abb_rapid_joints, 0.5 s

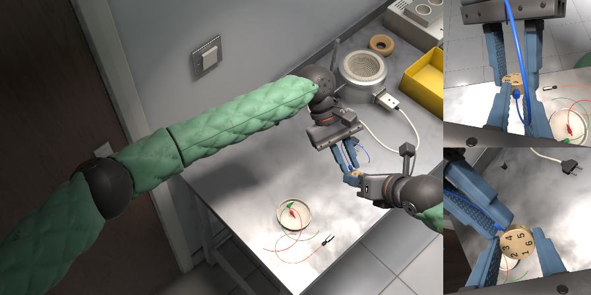R joints 45 74 -75 111 -113 23 -149, 710 -399 186, 55 45 -70, 28 -89 -36, 39. L joints 61 -9 -72 51 97 -84 -104, 732 -379 207, -54 -44 -72, -44 87 -20, 16. Torso joints 927. Camera 158 -187 1190, 52 9 -85, 8 -100 -6
T_ROB_R: MoveAbsJ [45.5,73.9,-74.9,110.9,-113.3,22.7,-148.9], vmax, fine, tool0;
T_ROB_R: g_MoveTo 39.3;
T_ROB_L: MoveAbsJ [60.5,-9.4,-72.3,51.4,97.2,-83.9,-104.2], vmax, fine, tool0;
T_ROB_L: g_MoveTo 16.4;
Set_torso [927.1];

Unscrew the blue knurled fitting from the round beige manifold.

T_ROB_R: MoveAbsJ [45.5,74.0,-74.8,111.0,-113.2,22.8,-148.9], vmax, fine, tool0;
T_ROB_R: g_MoveTo 29.2;
T_ROB_L: MoveAbsJ [60.4,-9.5,-71.8,51.3,96.9,-84.4,-134.2], vmax, fine, tool0;
T_ROB_L: g_MoveTo 3.9;
Set_torso [925.8];
